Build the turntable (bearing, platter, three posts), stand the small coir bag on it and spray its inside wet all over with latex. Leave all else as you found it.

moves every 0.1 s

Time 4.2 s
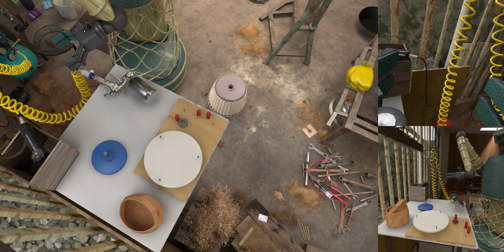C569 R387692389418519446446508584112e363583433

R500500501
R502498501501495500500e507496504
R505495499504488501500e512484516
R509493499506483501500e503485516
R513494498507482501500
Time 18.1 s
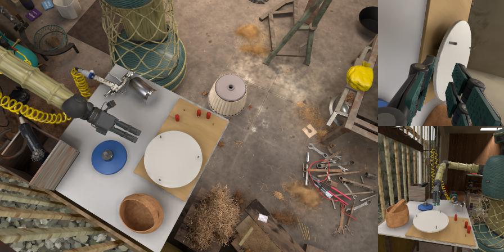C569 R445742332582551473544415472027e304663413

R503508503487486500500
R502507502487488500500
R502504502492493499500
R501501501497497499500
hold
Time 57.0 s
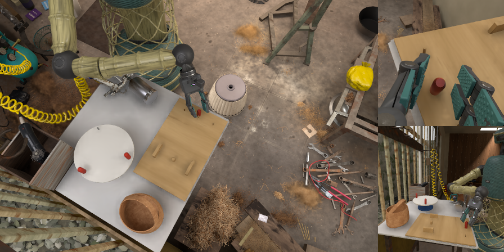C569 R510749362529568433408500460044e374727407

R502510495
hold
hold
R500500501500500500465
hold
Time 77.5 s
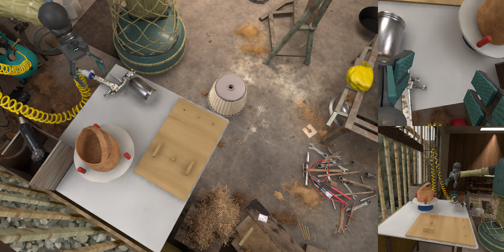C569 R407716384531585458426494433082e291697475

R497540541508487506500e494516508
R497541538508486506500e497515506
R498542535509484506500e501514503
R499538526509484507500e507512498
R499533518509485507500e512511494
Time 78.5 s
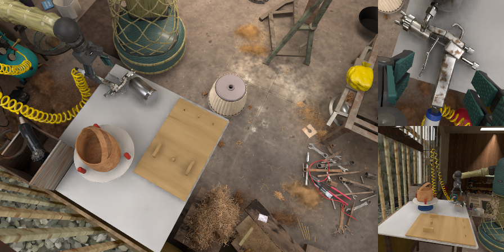C569 R406743404528595486454500411082e288704479

R502508500503500506500
R503514499506500512500
R504517498507500515500
R503517499507500515500
R502517500506501512500
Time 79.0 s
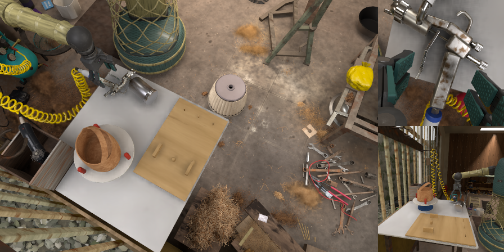C569 R407750403508600496454500411082e298702471

R502518500504501509500
R501518500502500505500e518510492
R500517501
R500511501
hold
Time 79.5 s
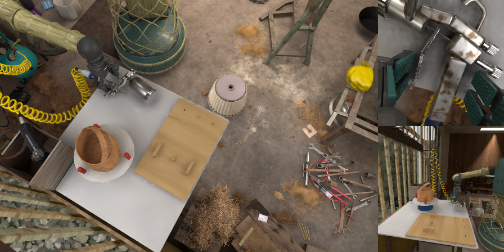C569 R407758403500600500454500411082e303704468

hold
R501500502500500500460
R500501501500500500460
R500501501500500500460
R500500501500500500465
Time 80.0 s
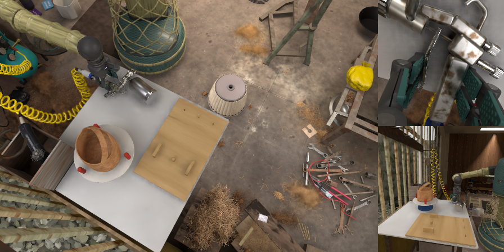C569 R407758403500600500454500411049e303704468

hold
hold
hold
hold
hold
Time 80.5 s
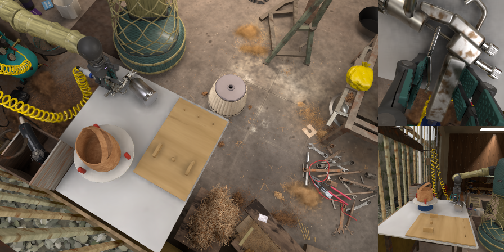C569 R407758403500600500453500412048e303704468

hold
R501500501499500499500
R500497501496500493500
R500494501492500486500
R499491501490500483500
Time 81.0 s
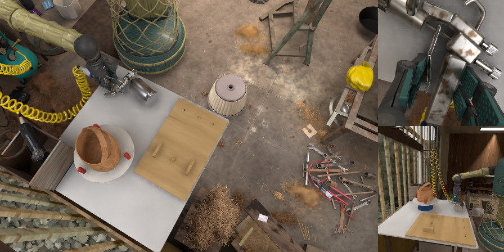C569 R407758403509599495454500411048e298705472

R500490502490500482500e477517521
R500492501491500482500e479519522
R500494501491500482500e480519523
R500494501491501482500
R500494501490501482500
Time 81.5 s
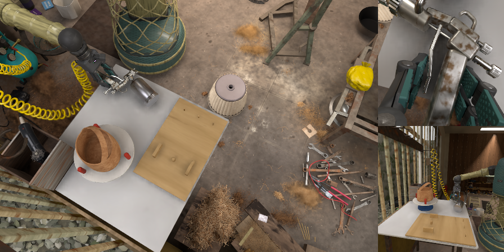C569 R407755403539590480454500411048e284713485

R500491500490500482500
R500485500491500483500
R500472501492500486500e491509513
R501463501494500489500e495503506
R501473501e500501500
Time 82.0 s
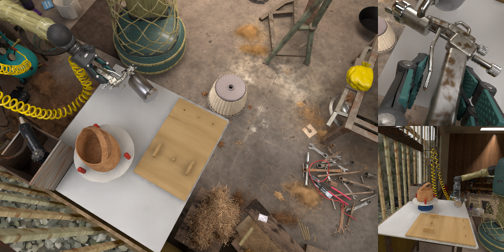C569 R408746403561573468454500411047e275717495

R500487501499500497500
hold
hold
R500497502498501497500
hold
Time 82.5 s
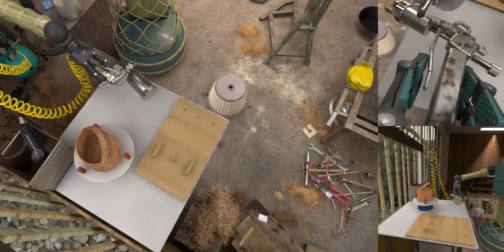C569 R408743403562571467453500412047e275716496

hold
hold
hold
hold
R500498502
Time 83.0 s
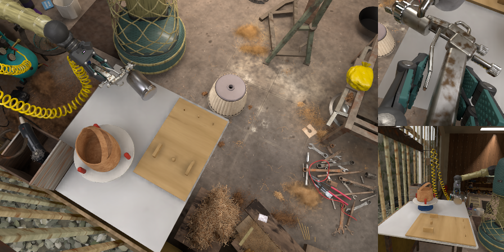C569 R407743403562571467453500412047e275716496

hold
hold
hold
R498475499497502500500
R495453495495504502500
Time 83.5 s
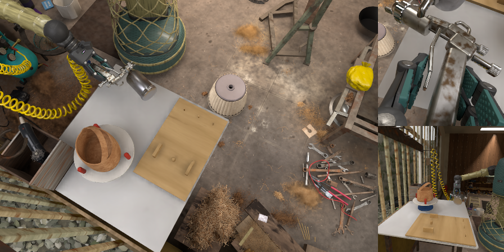C569 R407740403561572465452498412047e274715495

R491442489494504503500e508480484
R489448485495504503500
R484453478495504502500
R481455473494504502500
R479458470494505503500e511485485
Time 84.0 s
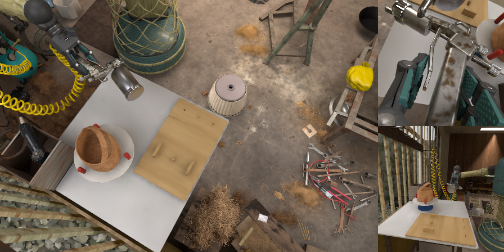C569 R400713392551573455446487417047e275701489

R479461468494505503500e514489484
R477466465494505503500
R476469463494505502500
R475471461494504503500
R475473460494504503500e517491483
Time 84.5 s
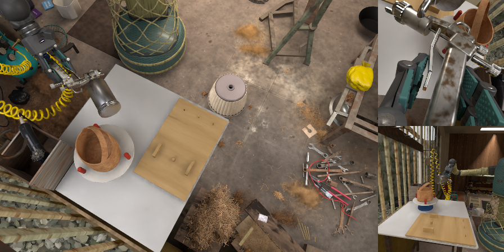C569 R387696371540573445441475423047e279691484

R474476460494505503500e519494482
R474479458493505503500
R473482457493505504500
R474485456493506504500
R475489455492507505500e526497479
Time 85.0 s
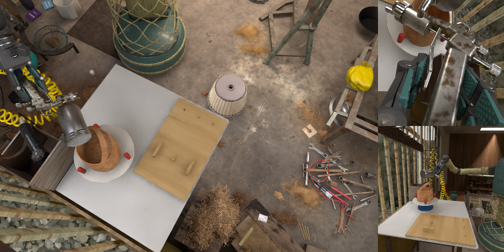C569 R373686347527571435437463432047e285684477

R477495455491507506500
R485508462490508508500
R493517472489508509500
R499513486492505506500
R501503498
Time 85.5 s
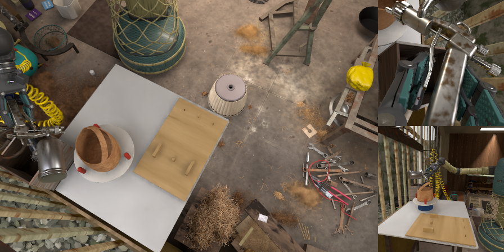C569 R365691328507564423435445448047e293683471

hold
hold
R502499502
R502499502498500499500
hold
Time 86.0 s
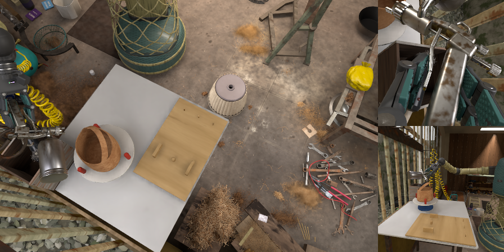C569 R365691328507564423435444448047e293684471

hold
hold
R501497502
hold
hold
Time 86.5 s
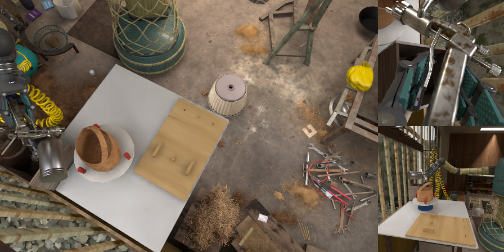C569 R365691328507563423435444448047e293684472

R504505505492500497500
R508514507486500495500e499529503
R510520509484500495500e498535506
R510518508485500495500e501531504
R508511509489502496500e505525501
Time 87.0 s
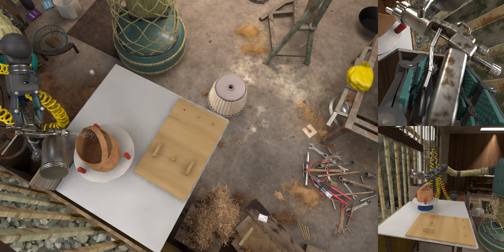C569 R369698330509545411431439462047e288696477

R504504509493504496500e509519497
R502501508495506497500e511514495
R503501508495506497500e512514494
R504501507494506498500e513515494
R504500507494505498500e514514493
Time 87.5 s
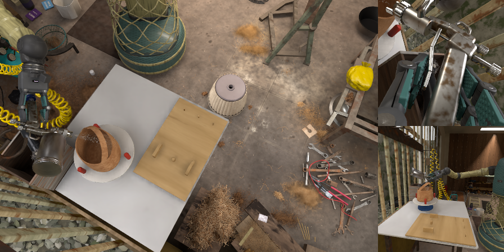C569 R370701334501535406425439476047e288703478

R504500507495505498500e513513494
R503499506495505498500e514512493
R503500505494505499500e514511493
R504500505494504499500e514513494
R503500505495504499500e514513494
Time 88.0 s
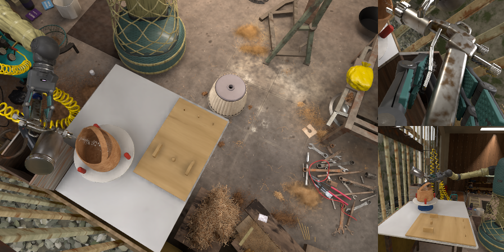C569 R372702336492528404422438489047e291708477

R503499504495504499500e515511493
R504500504494504500500e515511493
R505500504494504501500e516510492
R505499504494505502500e518510491
R505497504495505502500e518509491
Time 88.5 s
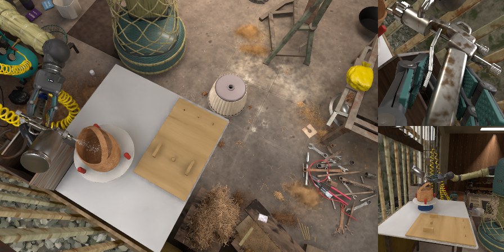C569 R373703337483519403423437501047e295712476

R506497504495505502500e518508491
R506497503495505503500e519507490
R506497503496505503500e519506490
R506497503497504502500e519505490
R506495504497504502500e519504490
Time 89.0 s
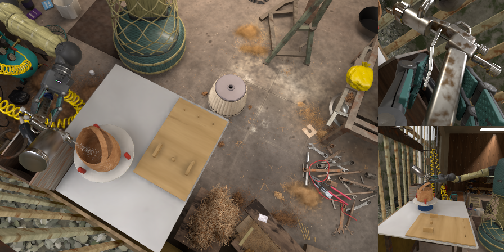C569 R376703338472513405427433512047e301714473

R505496504498505502500e518504491
R505496503498505502500e519503490
R505496502498505502500e519502490
R504496502498505502500e519502490
R504496503499504501500e518502491
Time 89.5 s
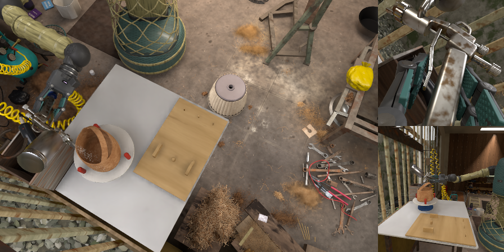C569 R378702338462510408432429520047e307714470

R505497503499504501500e519502491
R505496503498505502500e520502491
R505496502498504502500e519502491
R505496502499504502500e518502492
R504495503499504503500
